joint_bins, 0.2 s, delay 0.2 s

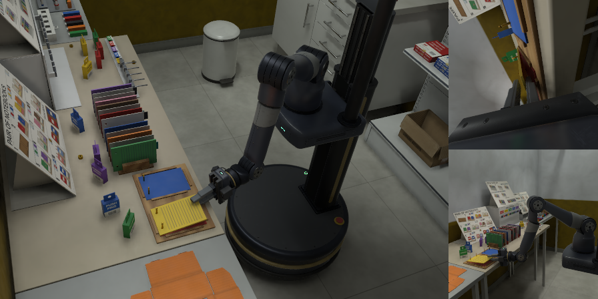R joints -38 71 89 26 -63 84, 602 321 33, 95 26 -15, -15 0 -99, 14. Torso joints 507. Base. Camera 961 1247 1182, -31 -66 -68, -93 37 7

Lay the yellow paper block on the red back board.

123 126 137 132 121 130 33 128 128 128 128
